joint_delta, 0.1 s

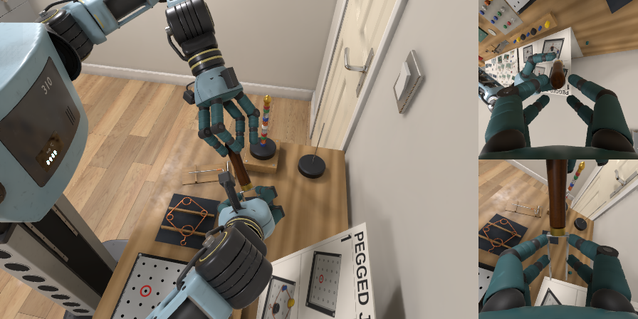R joints 49 54 -42 109 -77 66 -156, 486 -98 224, 15 78 -61, 92 12 37, 24, tips 18 -21 130, 19 20 130, -19 20 130, -19 -20 130. L joints 110 42 -93 119 -88 49 135, 458 -28 313, 36 -61 -70, 67 70 -26, 27, tips 19 22 131, 19 -22 131, -19 -22 131, -19 22 131. Torso joints 705. Base. Camera 457 -400 699, 1 65 -76, 100 0 1

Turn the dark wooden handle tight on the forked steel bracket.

R500500500500501500500485t500526488i499459474m499459473r499541474 L491514499501500496784501t500499500i500500500m500500500r500500500 B500500500
